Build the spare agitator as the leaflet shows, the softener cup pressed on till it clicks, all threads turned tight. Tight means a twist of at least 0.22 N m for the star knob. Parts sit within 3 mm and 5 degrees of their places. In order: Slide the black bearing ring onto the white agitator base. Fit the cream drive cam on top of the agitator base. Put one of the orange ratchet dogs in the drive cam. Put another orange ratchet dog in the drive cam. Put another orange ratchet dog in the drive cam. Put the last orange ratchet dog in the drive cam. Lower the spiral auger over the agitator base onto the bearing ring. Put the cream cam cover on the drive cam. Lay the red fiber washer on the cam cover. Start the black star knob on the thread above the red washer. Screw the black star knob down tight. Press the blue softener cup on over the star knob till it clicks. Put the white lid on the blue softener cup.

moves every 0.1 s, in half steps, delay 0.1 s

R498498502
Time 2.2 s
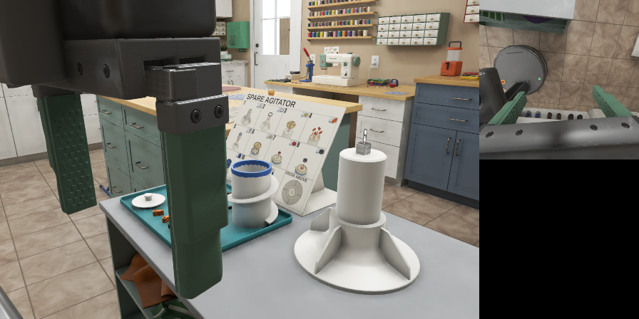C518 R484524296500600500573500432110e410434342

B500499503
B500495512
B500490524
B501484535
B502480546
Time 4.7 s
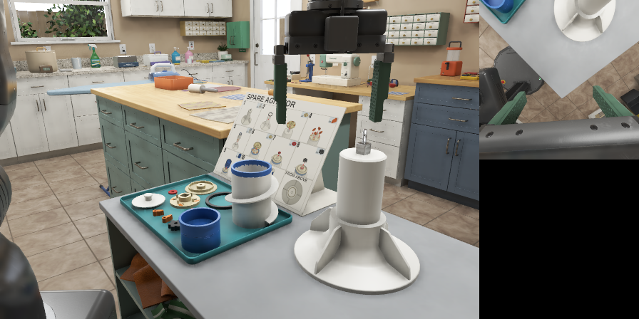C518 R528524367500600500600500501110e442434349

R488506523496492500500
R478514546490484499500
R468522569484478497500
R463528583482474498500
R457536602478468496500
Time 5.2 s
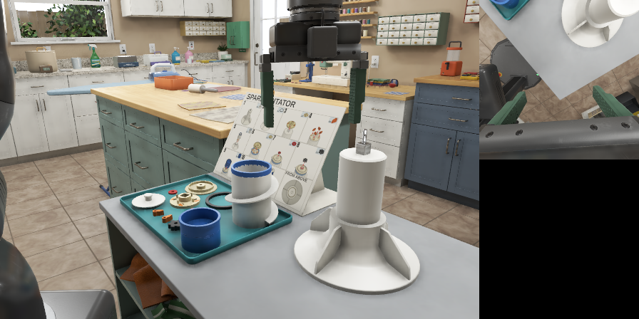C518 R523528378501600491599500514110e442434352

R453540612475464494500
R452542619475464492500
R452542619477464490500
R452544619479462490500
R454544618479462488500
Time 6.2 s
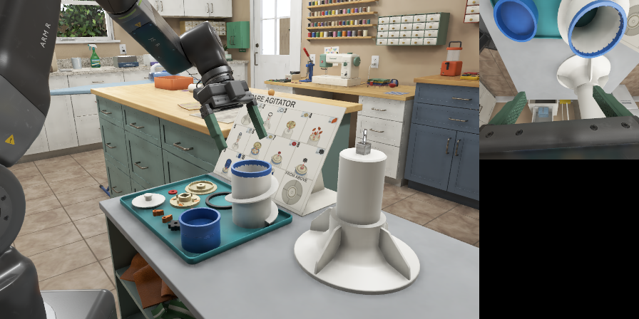C518 R500552441539584463568500573110e440449395

R462560616486462479500
R464566614488464479500
R465570611490464479500
R469580605492466479500
R474590595492468479500
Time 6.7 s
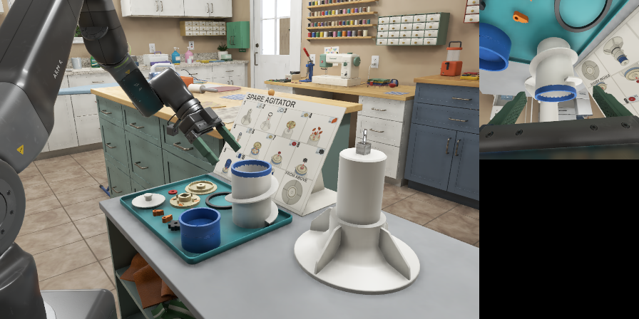C518 R489572475568568473537500593110e430473424

R484594574494474482500
R494592549497480488500
R502572520499488494500
R504548504
R506522495
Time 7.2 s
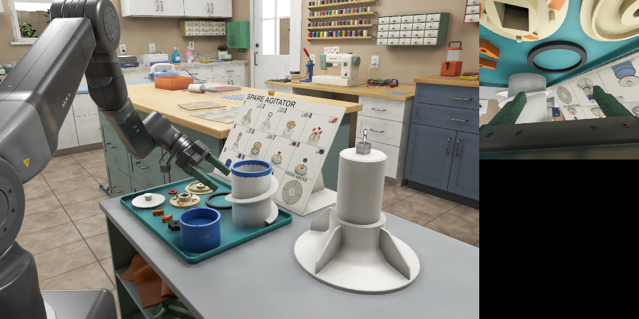C518 R486592487578560481523501597110e427490435

hold
hold
R500498498
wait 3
R500496496
hold
hold
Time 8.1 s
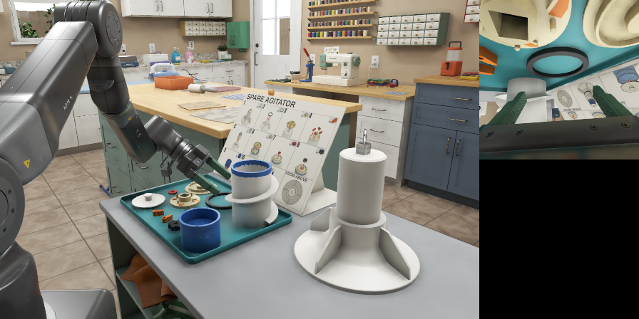C518 R487594486578560482523500597110e427492436

hold
R500512500
R500526500
R502538500
R502540500502498498500
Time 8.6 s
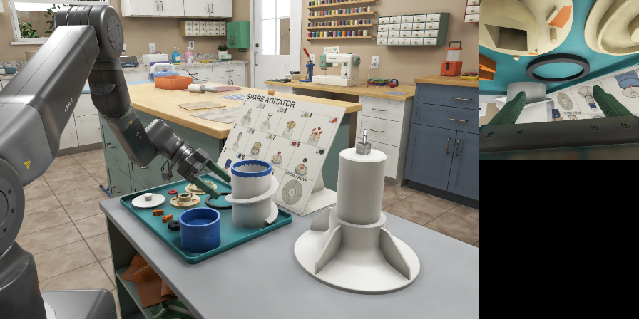C518 R487599486578560482523500597110e428496438

R502534500
R500524498500500500491
R500510498
hold
R500498500
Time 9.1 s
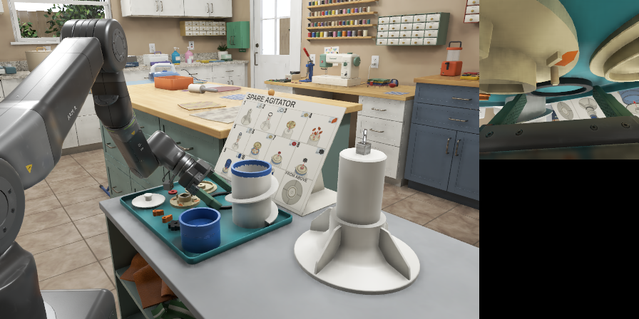C518 R487604486578560482522500597105e428500440

R500494500
R498478500
R494454503
R493422507
R493394511500502500500
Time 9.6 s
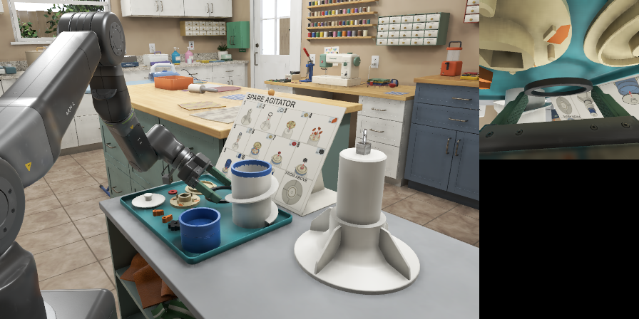C518 R487598487578560482522500598105e428497438

R498374504500504500500
R506364495500506500500
R521362482500508500500
R533368469500510500500
R552380451500512498500
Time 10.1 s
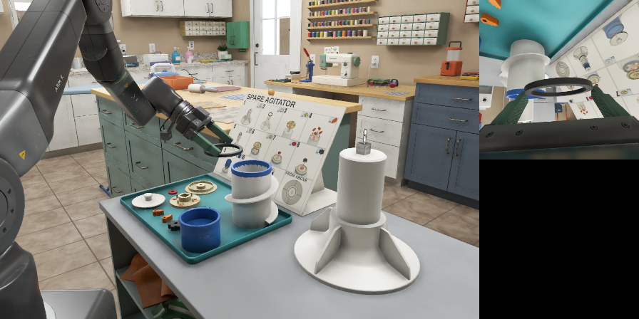C518 R489564486577561479527500596105e427478428

R565392436500514498500
R576410425500516500500
R585424416500518500500
R591440410500520498500
R592450406500518498500
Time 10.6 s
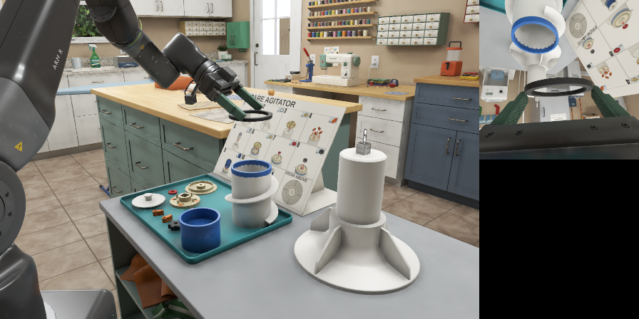C518 R511538465572560467542500591105e438460410

R594460402500518500500
R596466401500518500500
R596472401500518498500
R596474401500518498500
R596478399500520500500
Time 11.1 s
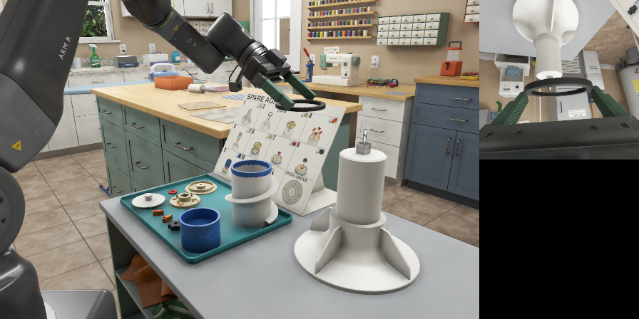C518 R537530440566560455556500583105e451455399

R594484402500520500500
R585496410498516498500
R572508424500514498500
R546520450
R522526474500504500500
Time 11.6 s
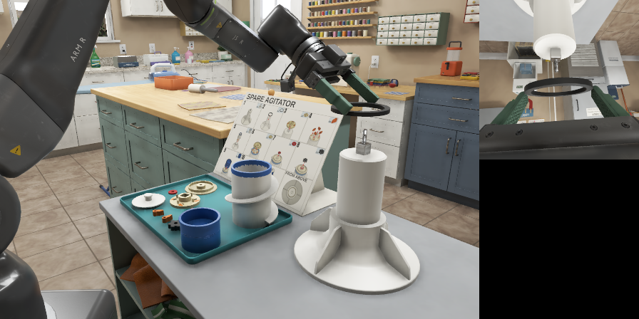C518 R558530419559560447567500574105e462456393

R505516490
hold
hold
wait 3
R496498500
hold
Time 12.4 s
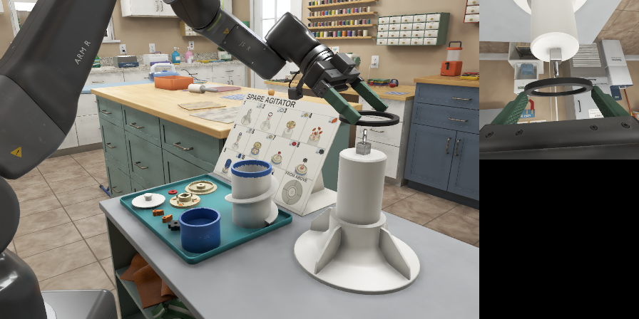C518 R559533417559560446568500573105e465458393

hold
hold
R496516498
R496536498
R496550498
R496552498
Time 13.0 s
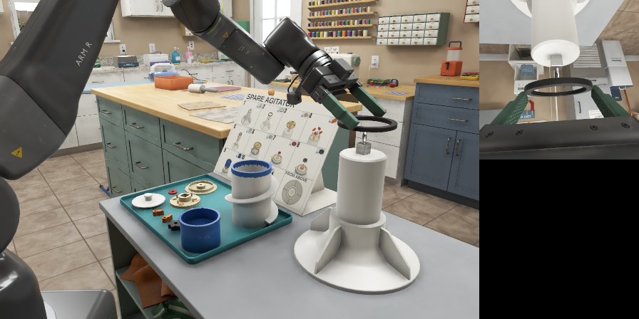C518 R559537418559560446568500574105e466459394

R496548498
R496540498
R496534496
R498534496
R498542498
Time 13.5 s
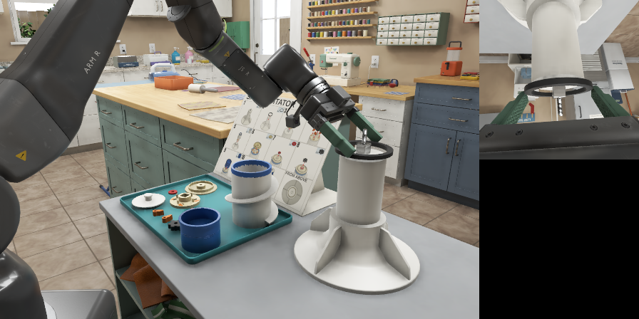C518 R558549418559560446568500573105e468463398

R498554498
R498566498
R498572498
R498576498
R498574498
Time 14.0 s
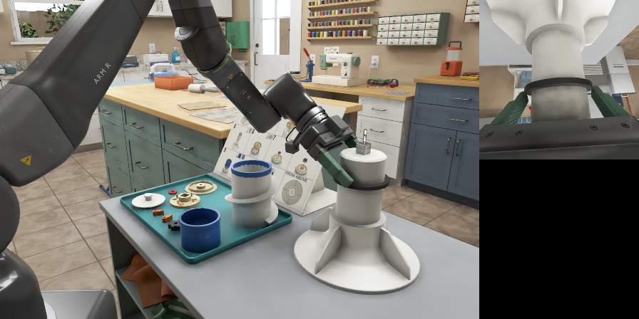C518 R558567418559560446568500573105e474472404

R500562498
R498548498
R498532498
R498520498
R498510498
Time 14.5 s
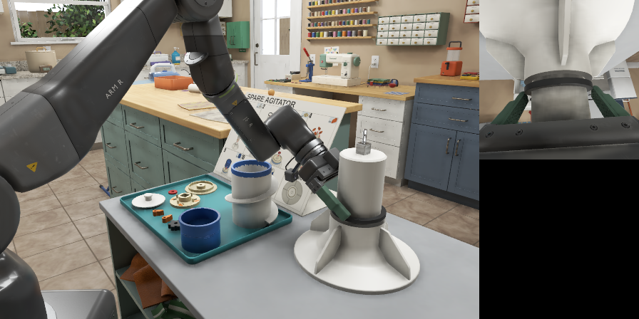C518 R558581418559560446568500573105e478480408

hold
hold
R498498498
hold
hold
hold
R498498498500500500510
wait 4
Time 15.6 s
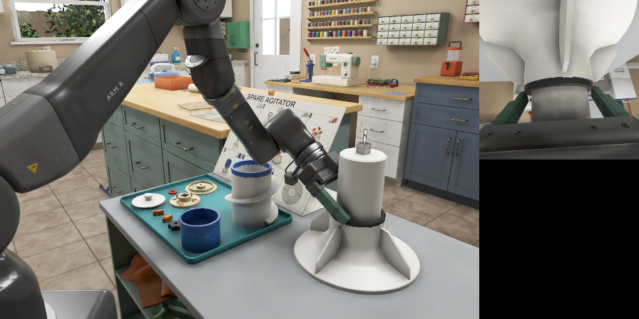C518 R558582418559560446568500574110e478480408

hold
R494492503
R485482511
R472464523
R463440531
R457416538
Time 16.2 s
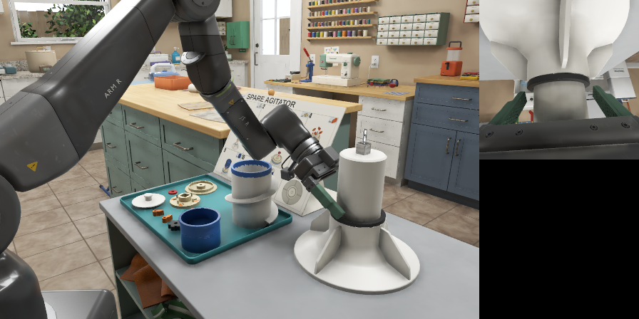C518 R555578420559560446568500574110e475478408

R457392538
R449394542504494504500
R426426555511482513500
R405466566516470521496
R392500576518462527500
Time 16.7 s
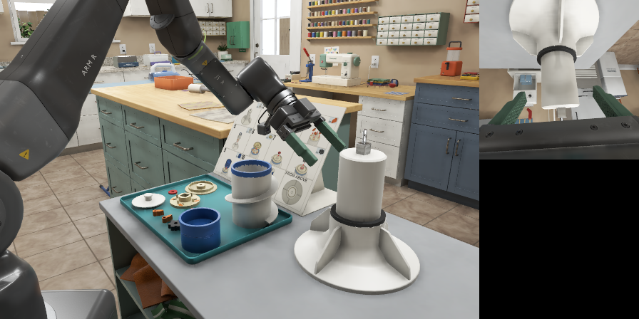C518 R539554434559566455561500579110e456460403

R386520578519460531494
R382532578517460533500
R382536578513460535492
R382540578511460535500
R382540576509462535500
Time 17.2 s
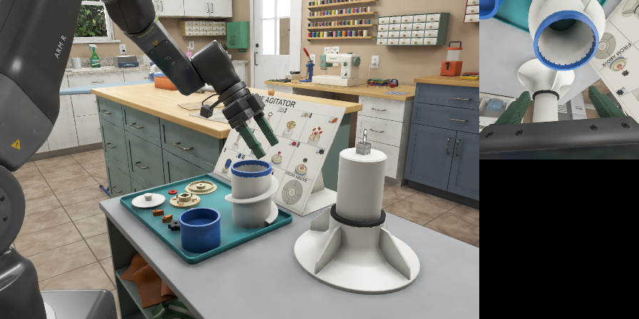C518 R512560453550585483532500595096e444455402

R382544574507462536500
R382548572505462536500
R386554570501462536500
R389562566499462534500
R393572563497464532500
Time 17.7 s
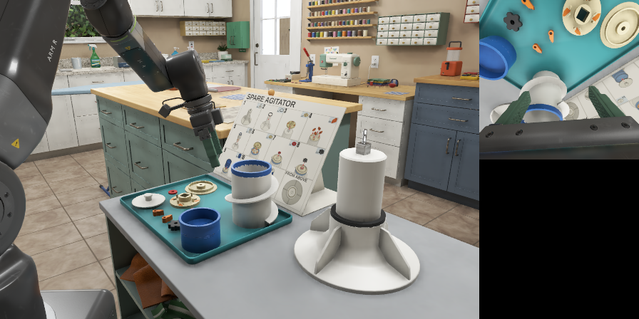C518 R478574475521598501493501600096e434460411

R406578554496470528500
R429584540496478522500
R454578524497484516500
R477560512
R492538503
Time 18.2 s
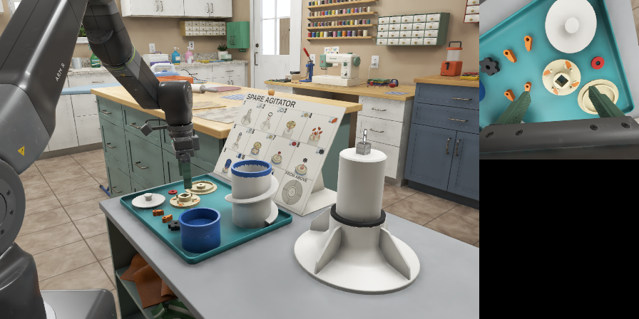C518 R459592486502600500472501596096e432471422

R498516498
hold
hold
hold
R500500498
hold
